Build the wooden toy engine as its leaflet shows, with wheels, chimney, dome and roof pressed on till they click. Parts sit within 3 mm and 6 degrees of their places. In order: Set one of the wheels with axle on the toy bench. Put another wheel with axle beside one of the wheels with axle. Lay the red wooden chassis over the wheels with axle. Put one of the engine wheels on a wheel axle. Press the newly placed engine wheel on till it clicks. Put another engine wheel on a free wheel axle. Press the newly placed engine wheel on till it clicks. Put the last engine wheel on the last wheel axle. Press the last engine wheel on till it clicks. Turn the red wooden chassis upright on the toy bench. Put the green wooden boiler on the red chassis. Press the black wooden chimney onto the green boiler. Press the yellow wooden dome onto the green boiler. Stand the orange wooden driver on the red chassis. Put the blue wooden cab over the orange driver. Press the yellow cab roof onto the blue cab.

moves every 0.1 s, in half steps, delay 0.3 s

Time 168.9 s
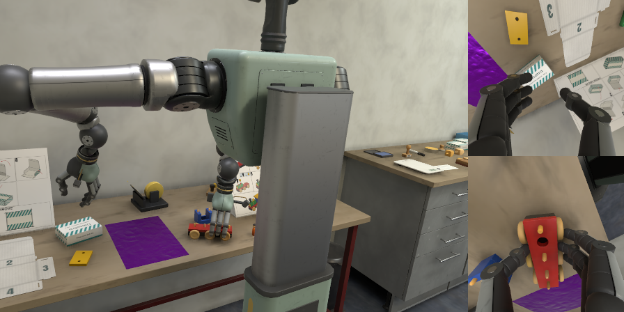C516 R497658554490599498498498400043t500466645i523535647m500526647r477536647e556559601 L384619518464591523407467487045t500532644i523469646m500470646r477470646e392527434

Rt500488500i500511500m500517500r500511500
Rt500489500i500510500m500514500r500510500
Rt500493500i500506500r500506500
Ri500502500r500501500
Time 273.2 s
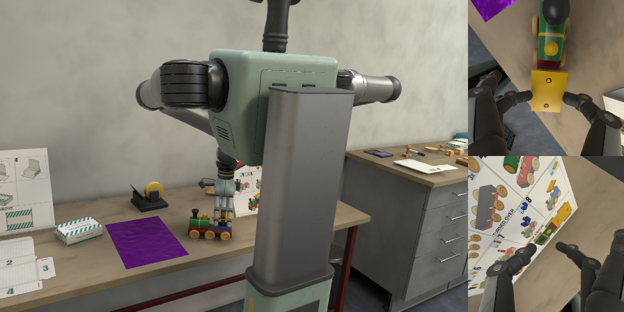C516 R575619626500591542595513471031t500475645i523602629m500524647r477603629e642524581 L502645553500600499503501600045t500535632i523422645m500472631r477422645e437539544

Lt500501503i500484490r500483489
Lt500499499i500487491r500487491
Lt500498497i500491493r500489492
Lt500498496i500494495
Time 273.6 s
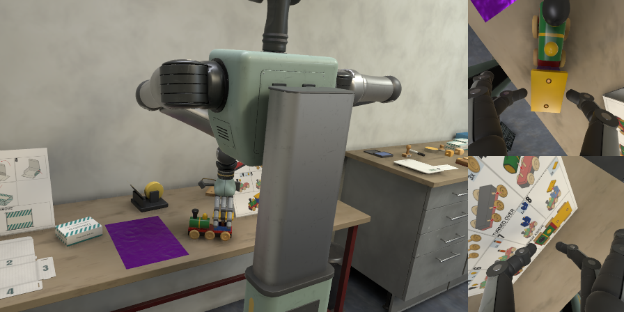C516 R575619626500591542595513471031t500475645i523602629m500524647r477603629e642524581 L501645553500600499503501600062t500542640i523409638m500462637r477412640e437539544

Lr500496497
hold
Li500499499
Lr500499499
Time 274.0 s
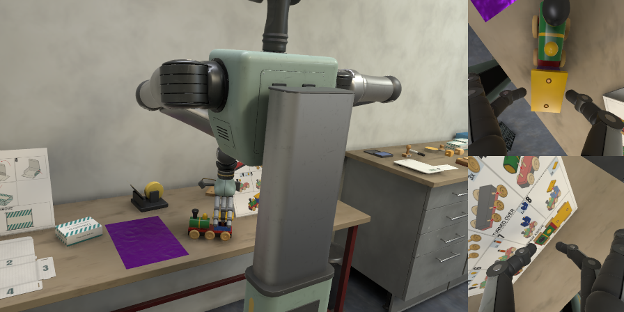C516 R575619626500591542595513471031t500475645i523602629m500524647r477603629e642523581 L502645553500600498503501600061t500541638i523399630m500461639r477399631e437539544

hold
L500494496r500498498
L498484496t500502503m500498503
L497470492t500504507m500496507
L494456483m500496506
L491444471e486456501
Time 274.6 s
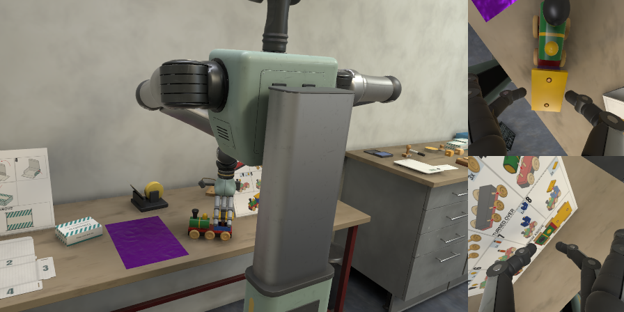C516 R575619626500591542595513471031t500475645i523602629m500524647r477603629e642524581 L502644553500600499503501600060t500540637i523398629m500461639r477399631e437539544

L488434461e490432503
L486430454t500501500e484432498
Re497494506 L485432452e484440494
L484438454e492428495
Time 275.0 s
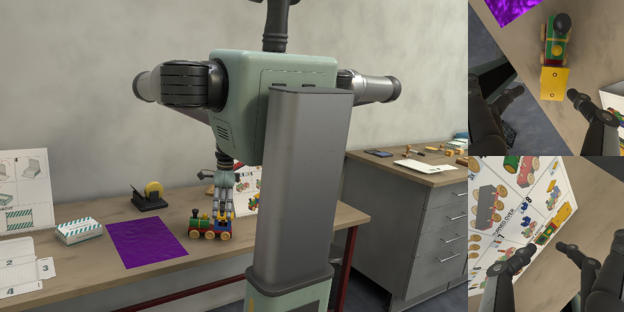C516 R575619626500591542595513471031t500475645i523602629m500524647r477603629e642523581 L500634549500600499503501600070t500544643i523398629m500457645r477399631e434533544

Re500508500 L488448461e494436495
L491464473e495460493
L496480483e494482495
L499490492e498496498
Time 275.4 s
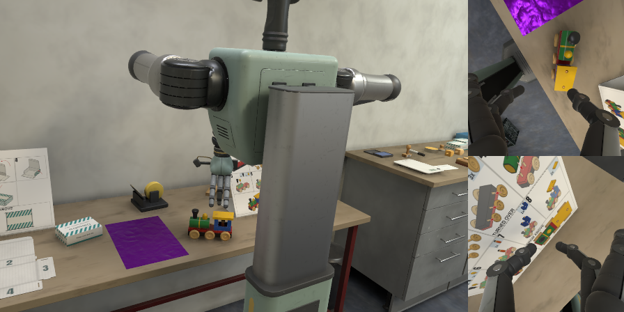C516 R575619626500591542595514471031t500475645i523602629m500524647r477603629e641522581 L497619540500600499503501600070t500545643i523398629m500457645r477399631e432517543

hold
hold
hold
hold
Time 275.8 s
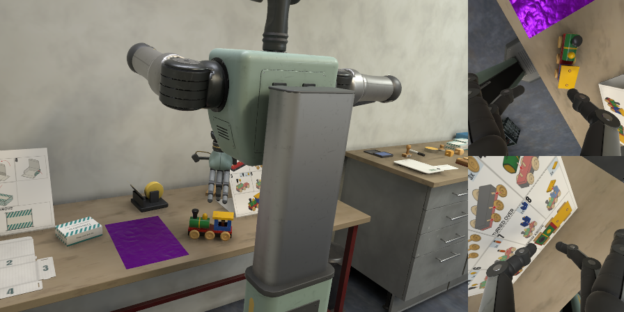C516 R575619626500591542595513471031t500475645i523602629m500524647r477603629e642523581 L496616537500600499503501600070t500545643i523398629m500457645r477399631e431511542

hold
hold
hold
hold
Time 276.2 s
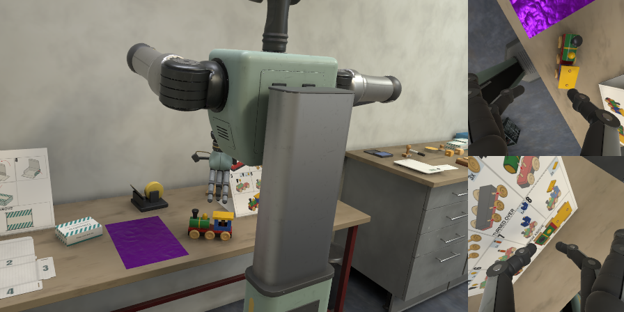C516 R575619626500591542595513471031t500475645i523602629m500524647r477603629e642524580 L496616537500600498503502600070t500545643i523398629m500457645r477399631e431512542

hold
hold
hold
hold
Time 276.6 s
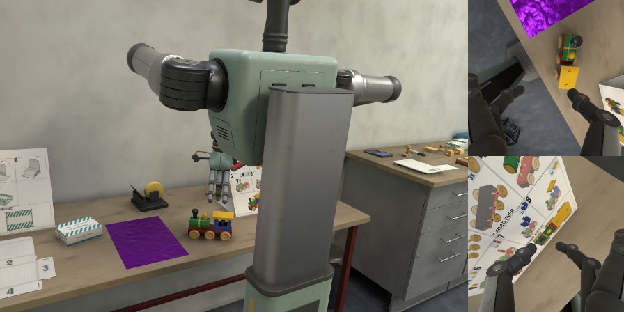C516 R575619626500591542595513471031t500475645i523602629m500524647r477603629e642524580 L496616537500600498503502600070t500545643i523398629m500457645r477399631e431512542

done
